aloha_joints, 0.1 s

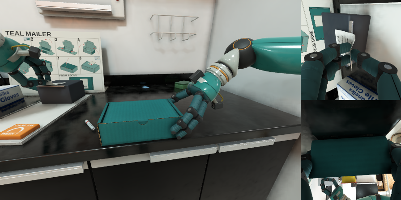R joints 62 52 -48 89 111 -65 -152, 486 -76 28, -9 73 -67, -99 -12 0, 111, tips 0 -67 147, 12 60 149, -12 64 148. L joints 73 79 -62 102 57 -51 52, 626 335 105, 70 -3 -71, -71 2 -70, 0, tips 0 6 144, 12 -7 146, -12 -5 146. Torso joints 471. Base. Head -3 20. Camera 201 -5 182, 94 -5 -34, -6 -100 0
[1.266, 1.372, -1.088, 1.781, 0.990, -0.893, 0.906, 0.00, 0.000, 0.006, 0.144, 0.012, -0.007, 0.146, -0.012, -0.005, 0.146, 1.076, 0.912, -0.845, 1.559, 1.934, -1.142, -2.645, 0.88, 0.000, -0.067, 0.147, 0.012, 0.060, 0.149, -0.012, 0.064, 0.148, 0.471, 0.000, 0.000, 0.000, -0.058, 0.351]

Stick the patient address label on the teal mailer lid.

[1.276, 1.406, -1.073, 1.818, 1.017, -0.915, 0.903, 0.00, 0.000, 0.001, 0.142, 0.012, -0.002, 0.144, -0.012, 0.001, 0.144, 1.078, 0.913, -0.847, 1.561, 1.929, -1.141, -2.642, 0.77, 0.000, -0.046, 0.151, 0.012, 0.034, 0.151, -0.012, 0.050, 0.151, 0.471, 0.000, 0.000, 0.000, -0.058, 0.351]
